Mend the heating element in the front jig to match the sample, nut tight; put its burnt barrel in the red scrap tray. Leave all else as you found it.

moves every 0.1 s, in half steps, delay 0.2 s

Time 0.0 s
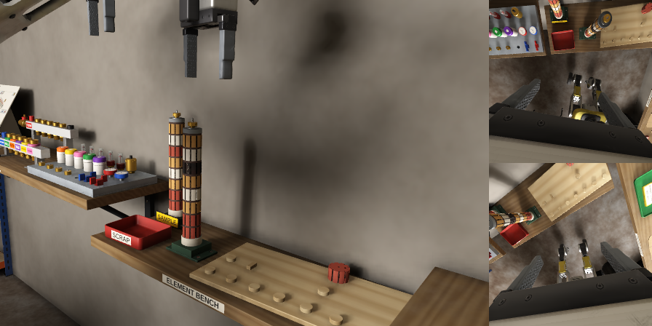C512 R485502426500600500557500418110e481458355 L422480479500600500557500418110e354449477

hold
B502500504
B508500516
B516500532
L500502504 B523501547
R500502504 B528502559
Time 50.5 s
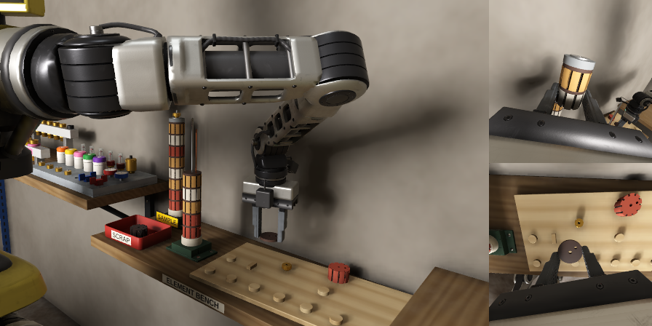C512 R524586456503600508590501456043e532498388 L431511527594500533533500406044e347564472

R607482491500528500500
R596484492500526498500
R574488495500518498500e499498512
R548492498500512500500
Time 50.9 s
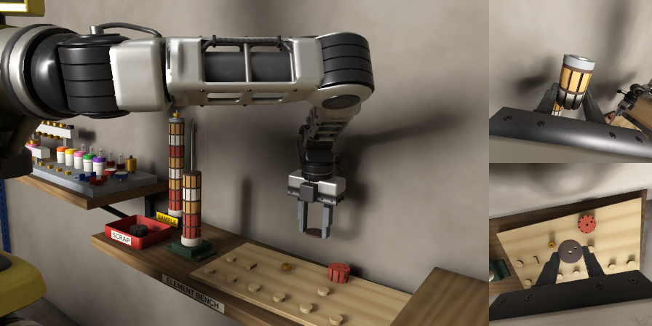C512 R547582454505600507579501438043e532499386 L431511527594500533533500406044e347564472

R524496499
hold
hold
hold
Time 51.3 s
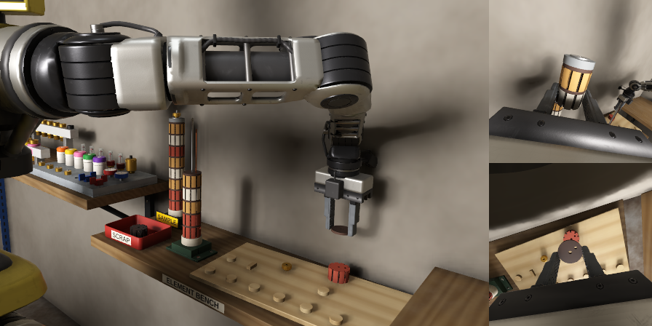C512 R556581454505600506574500432043e532498387 L431511527594500533533500406044e347563472

hold
R500512500500498500500
R500526500500494500500
R500546500500490500500
R500558500500488500500
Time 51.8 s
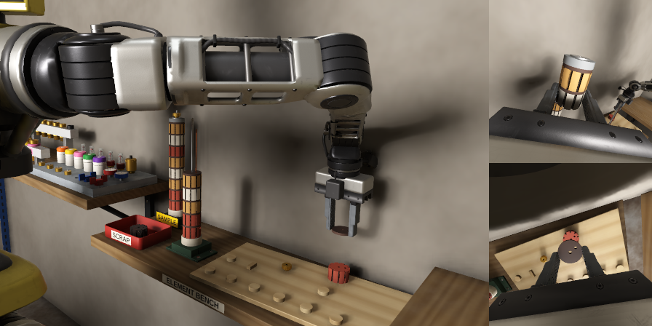C512 R556582454505600506575500433043e532499388 L431511527594500533533500406044e347563472

R500566500500486500500
R502562500500488500500
R500548500500492498500
R500532500
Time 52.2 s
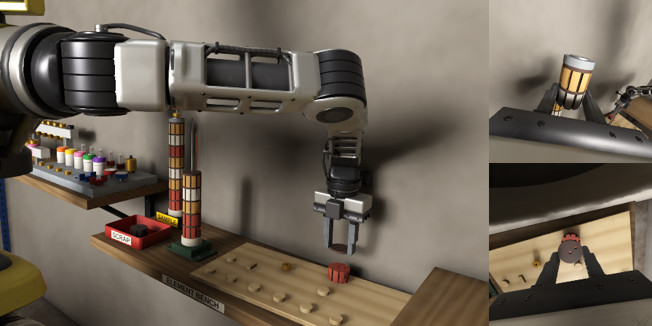C512 R556595454505600507580500440043e531506392 L431511527594500533533500406044e347563472

R500518500
R500510500502500500519
R500504500
hold
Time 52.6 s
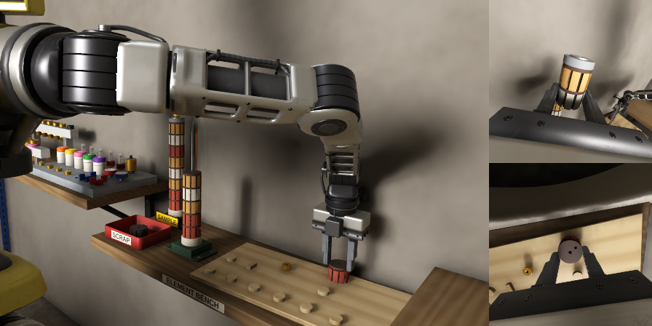C512 R556601454505600507582500442054e531508393 L431511527594500533533500406044e347563472

R500500500
hold
R502502500504498498500
R502504502512494493500
R502506502525490485500
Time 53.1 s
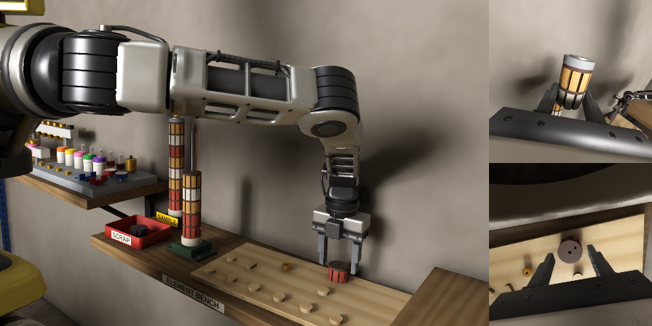C512 R557602454505600508582500442062e531509393 L431511527594500533533500406044e347563472

R504508504535488480500
R506508504539488478500e504496446
R504508504541486478500e502500452
R502506506539486478500e498514450
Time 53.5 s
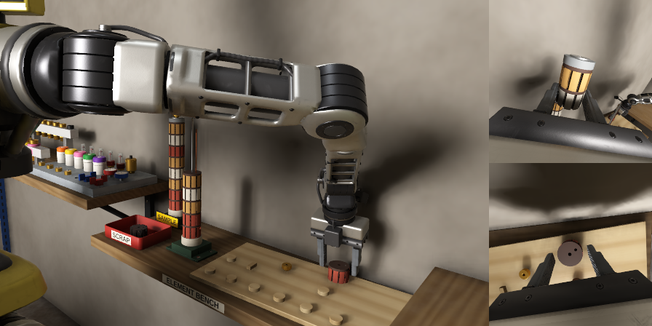C512 R557603455515595528586501449062e532508383 L431511527594500533533500406044e347563472

R498506504537486480500
R500502504531488483500
R502502502523492487500
R502500502512496493500
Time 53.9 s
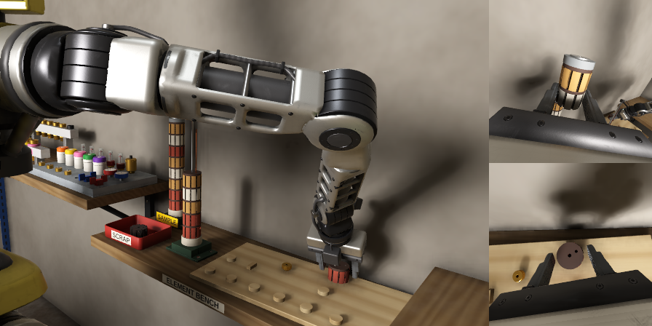C512 R557605456525579557591501459062e531513373 L431511527594500533533500406044e347563472

R502500500504498496500
hold
hold
R500500500494502504500
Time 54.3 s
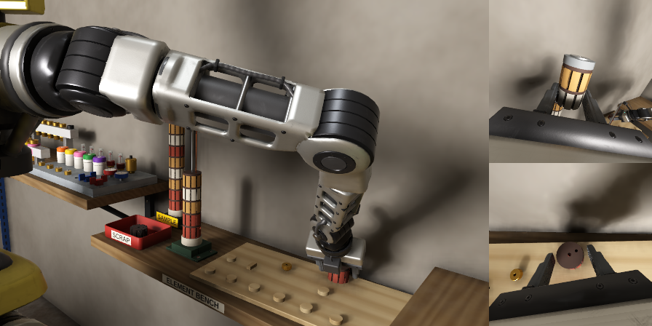C512 R558605456526574561592500461062e530516370 L431511527594500533533500406044e347563472

R498498498488504507500
R500496498477506511500
R500496494469508515500e508458546
R502492496463510518500e504472546
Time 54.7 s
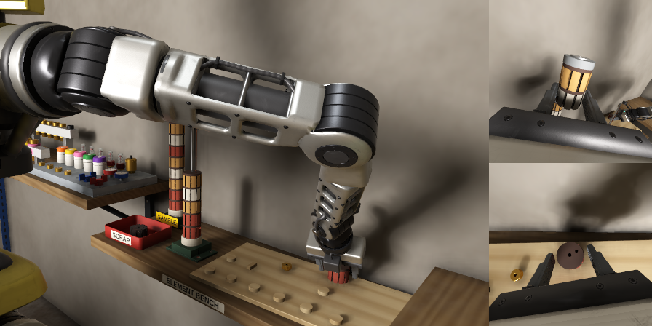C512 R557605456525579556591501459062e532511375 L431511527594500533533500406044e347563472

R496494492459512522500e500484544
R492490494459512524500
R492490494459512524500
R494492496467510521500
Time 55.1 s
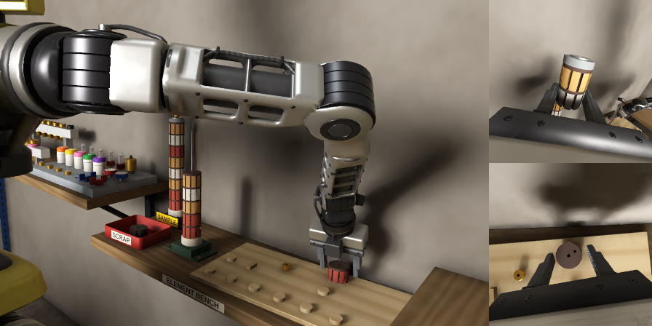C512 R557603454515595527587500451062e532507385 L431511527594500533533500406044e347563472

R494494496475506515500
R498496496486504507500
hold
hold
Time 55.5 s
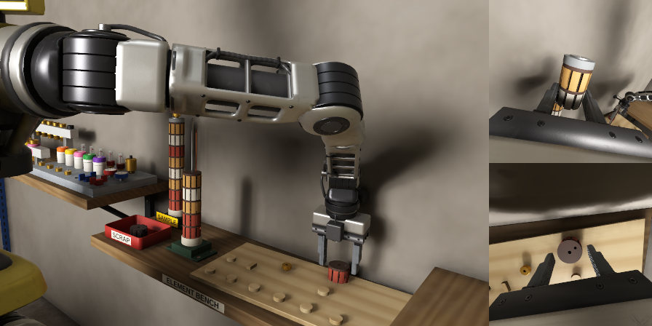C512 R556601454505600508585500447062e531508393 L431511527594500533533500406044e347563472

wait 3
R500500498
hold
R502500498
hold
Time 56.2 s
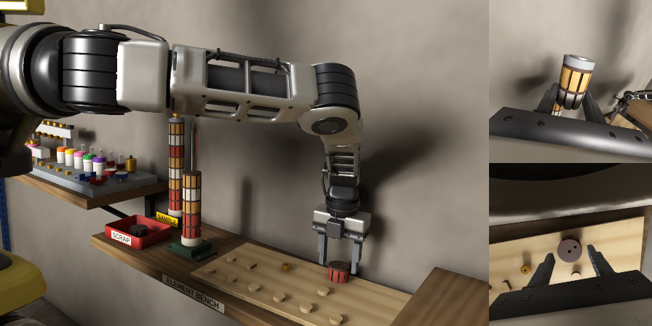C512 R556601454505600507584500446062e531508393 L431511527594500533533500406044e347563472

hold
R498500502
hold
R498500502
